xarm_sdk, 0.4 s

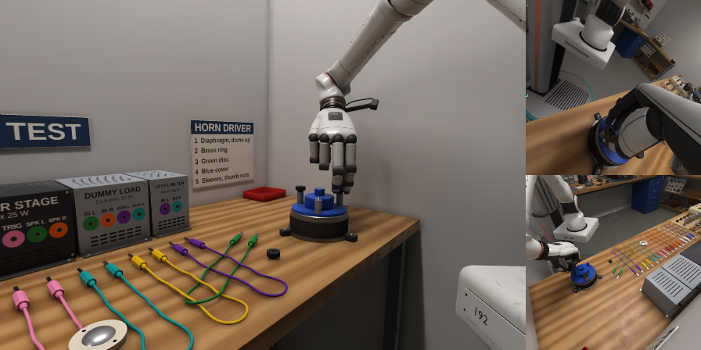R 260 -452 916, 0 0 -100, 13 99 0, 17, tips 22 46 176, 34 85 177, 9 85 178, -14 58 84, -30 58 76. Base. Camera 422 260 1038, 4 -99 -14, -100 -4 0
arm.set_servo_cartesian([259.9, -451.6, 915.5, 179.8, 0.1, 172.4])
arm.set_gripper_position(108)
arm.move_thumb(21.5, 46.4, 175.9)
arm.move_index(33.6, 84.8, 177.5)
arm.move_middle(8.6, 85.0, 177.6)
arm.move_ring(-13.6, 57.8, 83.9)
arm.move_little(-30.3, 58.0, 75.8)
base.move(0.0, 0.0, 0.0)

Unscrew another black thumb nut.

arm.set_servo_cartesian([260.4, -451.0, 915.3, 179.7, 0.1, 222.9])
arm.set_gripper_position(10)
arm.move_thumb(22.0, 59.5, 172.9)
arm.move_index(32.6, 80.8, 176.5)
arm.move_middle(8.6, 79.0, 175.5)
arm.move_ring(-14.3, 60.4, 79.7)
arm.move_little(-30.3, 59.0, 72.8)
base.move(0.0, 0.1, 0.0)
